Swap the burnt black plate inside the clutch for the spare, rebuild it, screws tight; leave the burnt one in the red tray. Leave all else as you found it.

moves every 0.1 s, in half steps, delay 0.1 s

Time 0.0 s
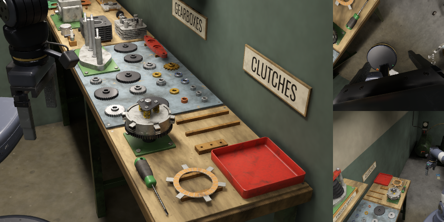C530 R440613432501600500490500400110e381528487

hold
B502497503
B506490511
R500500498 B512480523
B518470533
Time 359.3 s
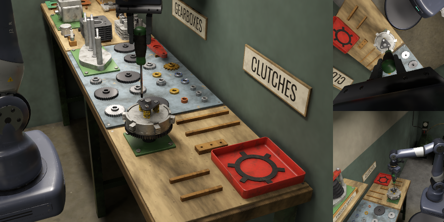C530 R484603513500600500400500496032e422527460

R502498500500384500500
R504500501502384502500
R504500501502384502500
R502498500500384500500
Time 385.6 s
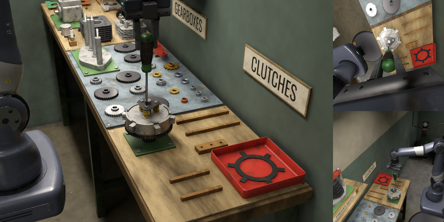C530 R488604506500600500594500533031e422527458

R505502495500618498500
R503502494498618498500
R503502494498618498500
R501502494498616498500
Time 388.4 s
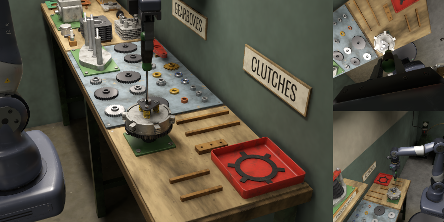C530 R489602505500600500523500403031e422527458

R497498504500384500500
R498498502500384500500
R496500501502382502500
R496500501502382502500
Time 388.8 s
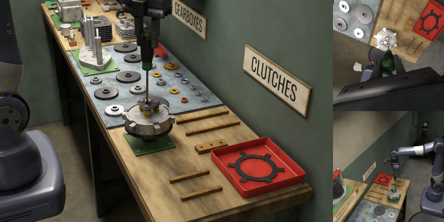C530 R489602506500600500594500466031e422527458

R496500499500384500500
R494498499500384500500
R494498499502384500500
R496498497502384502500
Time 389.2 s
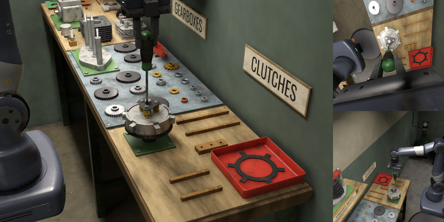C530 R488602506500600500586500551031e421527458

R497498495500384502500
R497498495500392500500
R496498497502432500500
R498498498502474500500
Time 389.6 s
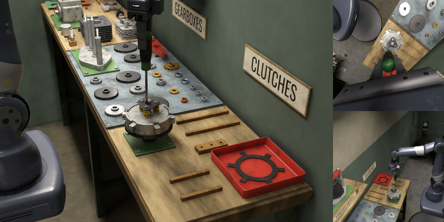C530 R487602506500600499518501598031e421527458

R500500498
hold
hold
hold
R500506500500504500500
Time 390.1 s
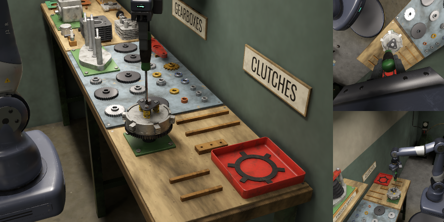C530 R487602505500600500507500600031e421527457

R500512500500514500500
R502510500498554500500
R502502500500594498500
R504502499500614498500
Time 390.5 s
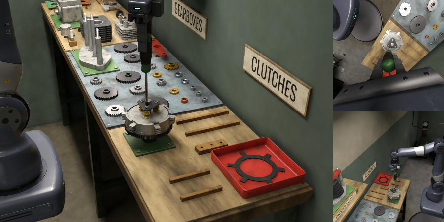C530 R487604506500600500525500597031e421527458

R504502499500618498500
R504502499498620498500
R504502499498618498500
R505502497500618498500
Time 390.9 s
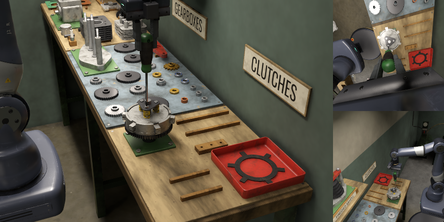C530 R488604506500600500595500533031e422527458

R505502497500618498500
R505502495500618498500
R503502494500618498500
R503502494498616498500
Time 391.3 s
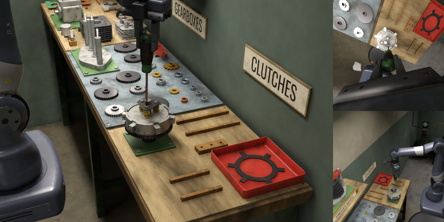C530 R489604505500600500590500457031e422527458

R501502494498618498500
R501502494500620498500
R499502494500618498500
R499502496498616498500
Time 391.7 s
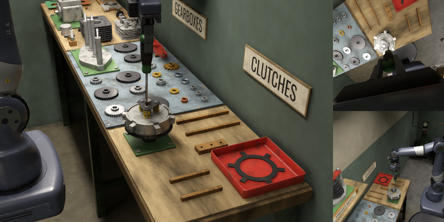C530 R489604505500600500513500401031e422527458

R497502495498618498500
R497502495500618498500
R497502495500620498500
R496502497498618498500
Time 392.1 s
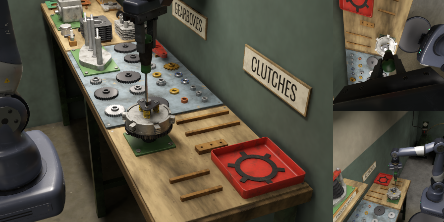C530 R488604504500600500440500420031e421527458

R496502499498618498500
R498502500500618498500
R498500500500608498500
R498494500500562500500
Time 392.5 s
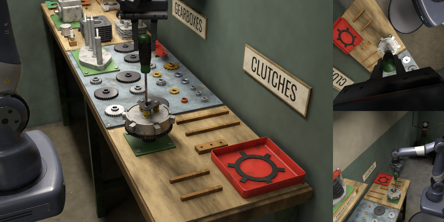C530 R487604504500600500400500506031e421527457

R500486498500506500500
R503488496500446500500
R503496496500404500500
R505498497500388500500
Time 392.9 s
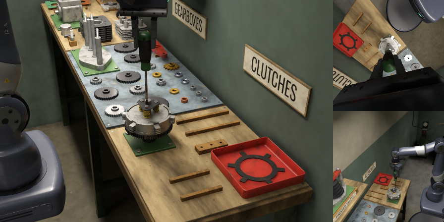C530 R488602504500600500400500495031e420527457

R504498499502386502500
R504500499502382502500
R504500499500382500500
R502498500500384500500
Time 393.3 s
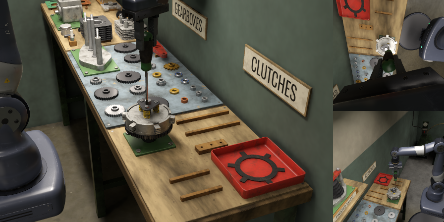C530 R489602504500600500439500420031e421527457

R502498502500384502500
R502500502500384502500
R502500502502384502500
R502500502502384502500
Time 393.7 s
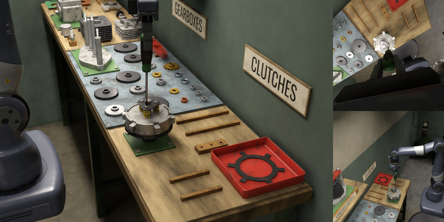C530 R489603505500600500523500403031e421527458

R500500502500384500500
R498500502500384500500
R498498502502384502500
R498498502502382502500
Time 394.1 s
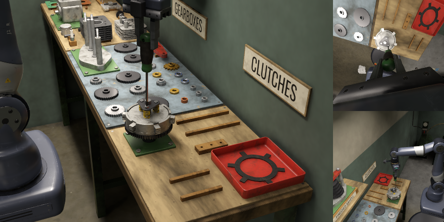C530 R489603505500600500589500455031e422527458

R498500502500382500500
R496500501500384500500
R496498499500384500500
R496498497502384502500
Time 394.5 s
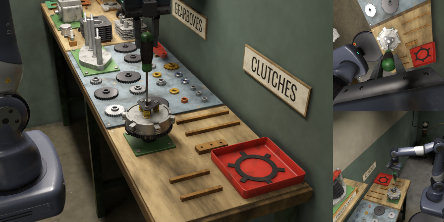C530 R488603506500600500591500541031e422527458

R494498497502382502500
R496498497500384500500
R496500497500392500500
R496506497500432500500
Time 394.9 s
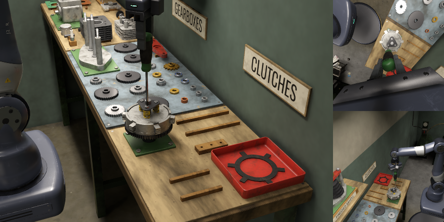C530 R487603506500600500527500596031e421527458

R498512498500484500500
R502510498500546500500
R504508499500594498500
R504508501498616498500
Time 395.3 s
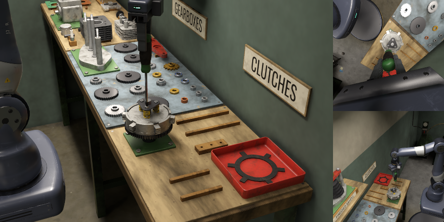C530 R487603506500600500532500595031e421527458

R504508501498620498500
R506508499498620498500
R507508497500620498500
R505508495500620498500
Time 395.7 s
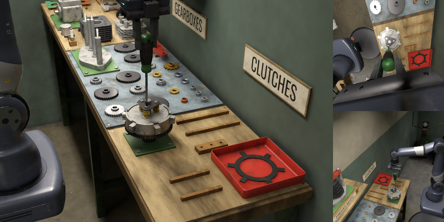C530 R488603506500600500593500535031e422527458

R505508495498620498500
R505508497498620498500
R503508494498620498500
R501508494498622498500
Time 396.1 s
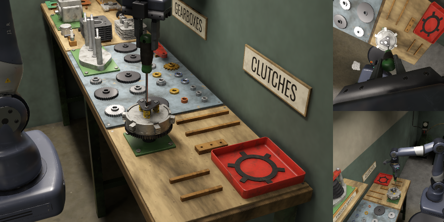C530 R489603506500600500586500450031e422527458

R501508494498622498500
R501508494498622498500
R499508494500620498500
R499508494500620498500
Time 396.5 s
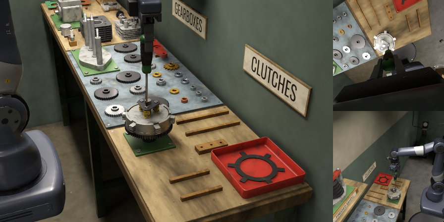C530 R489604505500600500514500401031e422527458

R499508496500620498500
R497508495498620498500
R496508497498620498500
R496508497500620498500
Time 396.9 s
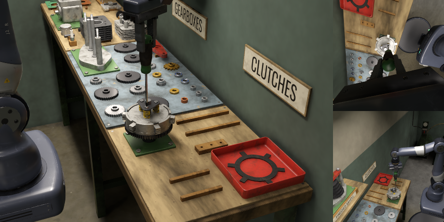C530 R488604504500600500432500427031e421527458

R496508497500620498500
R498508500500622498500
R498508502498614500500
R500508500498572500500
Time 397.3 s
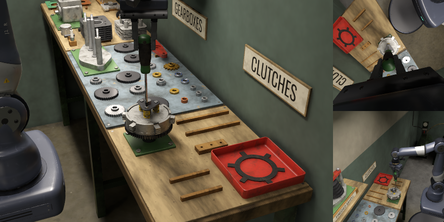C530 R487604504500600500400500495031e420527457

hold
R500508498500506498500
hold
hold
